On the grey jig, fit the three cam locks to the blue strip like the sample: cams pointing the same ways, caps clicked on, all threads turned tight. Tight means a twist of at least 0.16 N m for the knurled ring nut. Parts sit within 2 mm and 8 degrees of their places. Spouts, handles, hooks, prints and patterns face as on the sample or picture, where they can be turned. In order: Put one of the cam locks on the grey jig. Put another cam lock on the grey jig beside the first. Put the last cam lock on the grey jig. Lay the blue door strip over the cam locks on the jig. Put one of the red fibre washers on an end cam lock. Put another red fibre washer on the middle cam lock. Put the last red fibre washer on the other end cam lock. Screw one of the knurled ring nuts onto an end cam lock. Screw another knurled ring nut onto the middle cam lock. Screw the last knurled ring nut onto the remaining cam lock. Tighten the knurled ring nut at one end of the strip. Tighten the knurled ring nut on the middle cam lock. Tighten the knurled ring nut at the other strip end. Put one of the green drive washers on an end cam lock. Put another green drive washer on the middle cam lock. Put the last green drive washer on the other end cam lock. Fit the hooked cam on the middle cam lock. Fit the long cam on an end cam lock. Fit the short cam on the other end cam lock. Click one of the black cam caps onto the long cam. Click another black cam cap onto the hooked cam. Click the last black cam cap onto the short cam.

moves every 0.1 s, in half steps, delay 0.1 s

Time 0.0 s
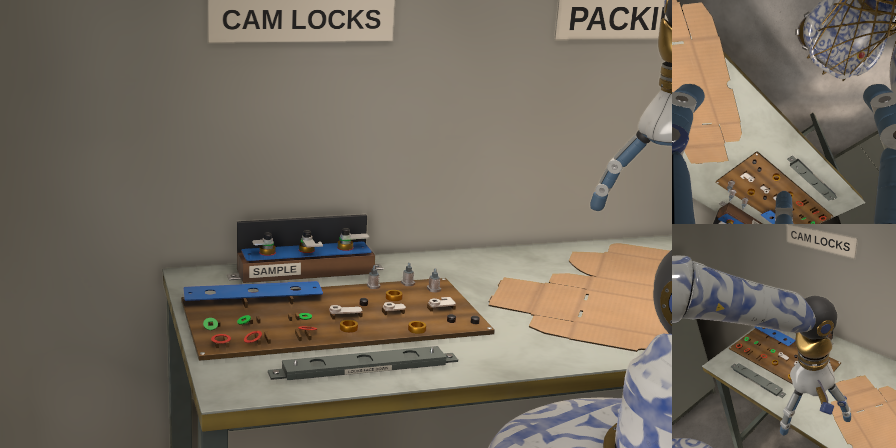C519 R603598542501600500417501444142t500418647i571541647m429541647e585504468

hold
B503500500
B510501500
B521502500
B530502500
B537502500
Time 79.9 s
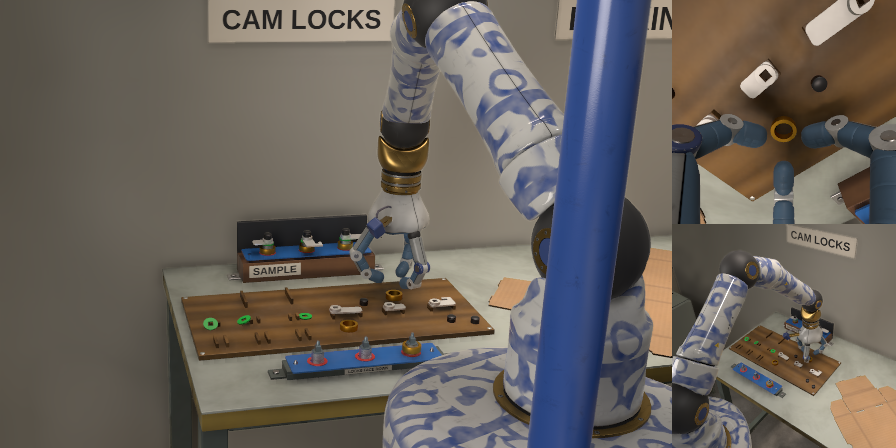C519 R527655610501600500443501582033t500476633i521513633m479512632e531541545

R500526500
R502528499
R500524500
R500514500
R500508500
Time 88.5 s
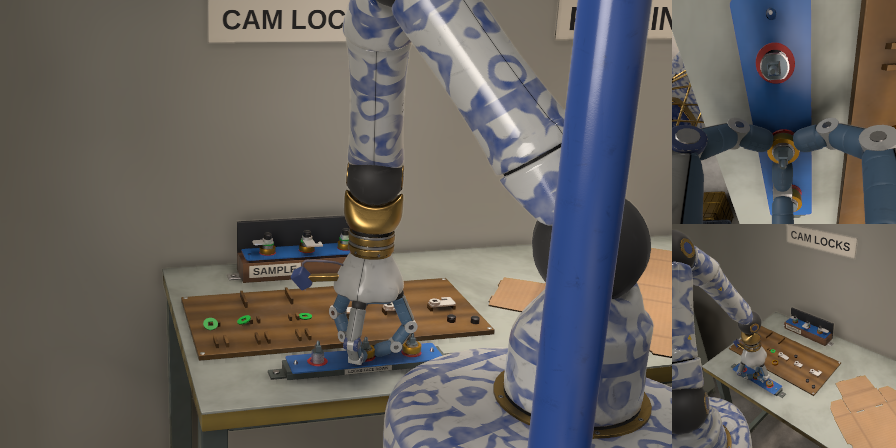C519 R514657556500600500553500585021t500481631i516509631m483508632e514525511

R501502497498612501500m506496497
R501502497498612501500i495496497
R501502497499612498500
R499500498499612498500
R499502498497612499500
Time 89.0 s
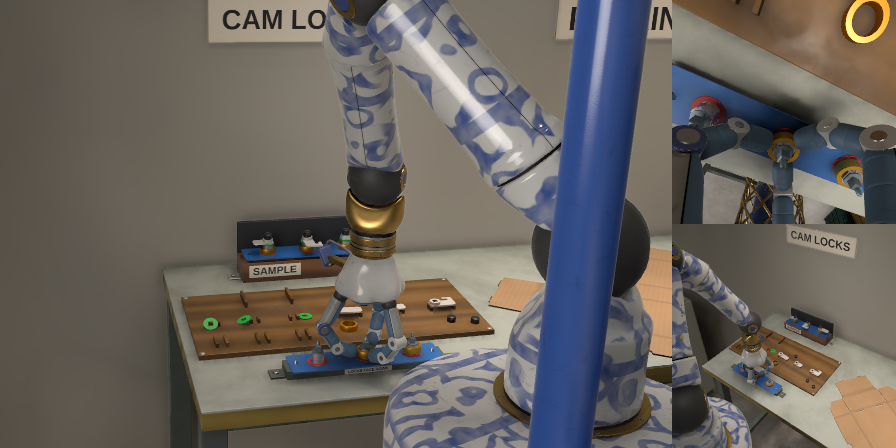C519 R514657556500600500599500488021t500481631i516508631m484508632e507530505

R501502497497614499500
R499502498499612498500
R499502498499586498500
R499502498497544499500
hold
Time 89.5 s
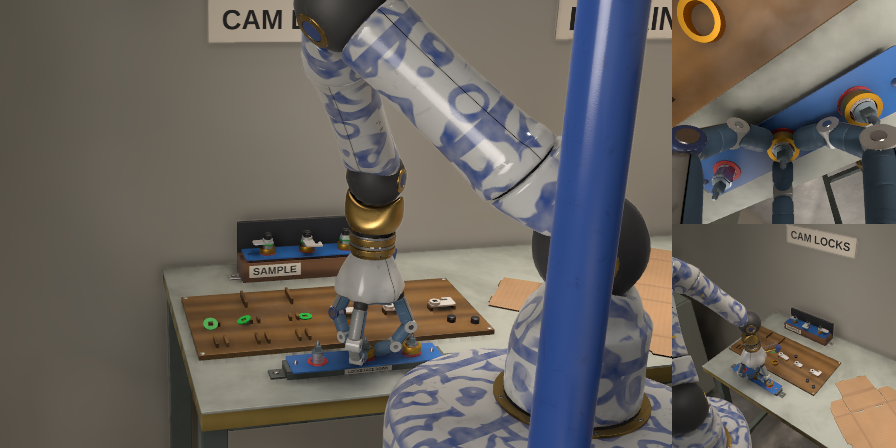C519 R514657556500600500561500420021t500481631i517508631m484508632e501535501

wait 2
R500500500500500500500t500502500i497498499m502498499
Rt500501500i499500500m501500500
Rt500499500i501500500m499500500
Rt500498500i501501500m499501500
Ri501501500m498501500
hold
R500492500t500497500i503502500m497501500
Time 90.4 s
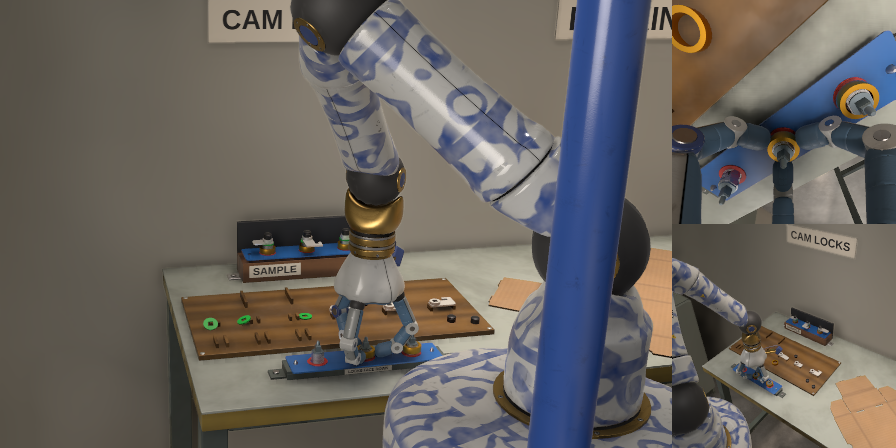C519 R514657556500600500559500419025t500479632i518509632m482509632e501535501

R500474500
R499464507500484500500
R497462519502456499500i501501500m498502500
R495470526502428499500i501501500
R493482526502408499500
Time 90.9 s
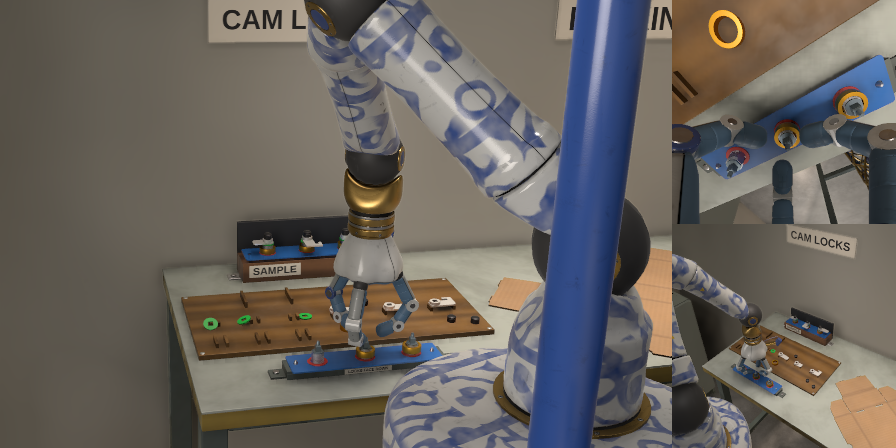C519 R513649559500600500580500440032t500476632i521511632m479511632e505529500

R494492528500398500500t500499501i500501501
R493498531500396500500
R494500533502396499500m500501500e518496534
R494500533503398501500i500501500e517496532
R494500533501398502500
